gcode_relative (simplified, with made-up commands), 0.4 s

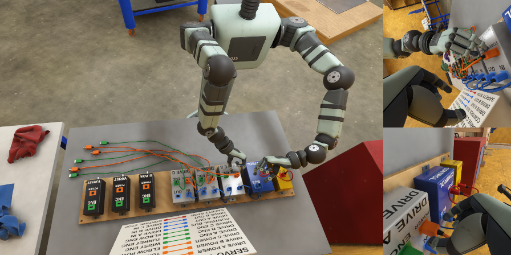R 552 -67 929, 68 -1 -73, -1 100 -2, 20, tips 12 16 104, 12 62 105, 5 36 62, -8 34 55. L 617 -11 1026, 58 -59 -57, 67 74 -9, 20, tips 12 -17 105, 12 -62 105, 5 -36 62, -8 -34 55. Base. Camera 793 -331 1778, -48 10 -87, 13 99 4

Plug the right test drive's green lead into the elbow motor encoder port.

T1 G91 G1 X-17.2 Y0.8 Z70.9 A0.0 B0.0 C0.0 S20.2
T2 G91 G1 X0.0 Y0.0 Z0.0 A0.0 B0.0 C0.0 S19.6
